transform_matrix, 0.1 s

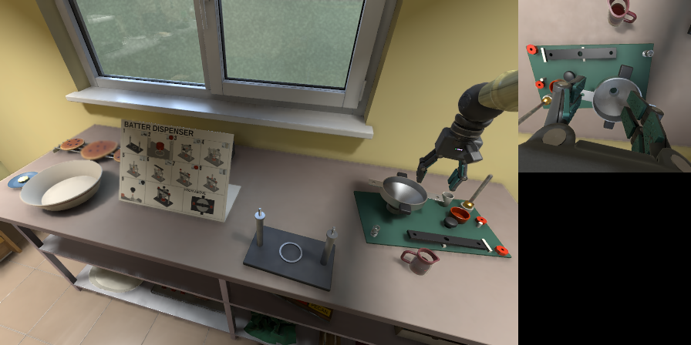R 814 -272 204, 0 0 -100, 9 100 0, 71. Base. Camera 131 29 663, 73 26 -63, 34 -94 0
matrix: -0.996 0.092 0.004 0.814 0.092 0.996 0.004 -0.272 -0.004 0.005 -1.000 0.204; gripper: 0.071
base: 0.000 0.000 0.000

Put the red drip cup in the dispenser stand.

matrix: -0.994 0.105 0.005 0.836 0.105 0.994 -0.003 -0.317 -0.005 -0.002 -1.000 0.187
